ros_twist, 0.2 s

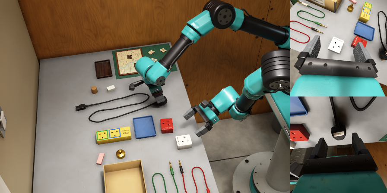R 702 -157 80, -25 -3 -97, 10 -99 1, 70. L 597 86 117, 86 23 -46, 26 -97 -1, 94. Camera 904 1068 1386, -8 -68 -73, -99 16 -5

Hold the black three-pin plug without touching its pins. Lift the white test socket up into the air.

right_twist: {linear: {x: 0.000, y: 0.000, z: 0.000}, angular: {x: 0.00, y: 0.00, z: 0.00}}
right_gripper: {position: 0.070}
left_twist: {linear: {x: 0.007, y: -0.025, z: -0.117}, angular: {x: 0.03, y: -0.14, z: -0.37}}
left_gripper: {position: 0.094}
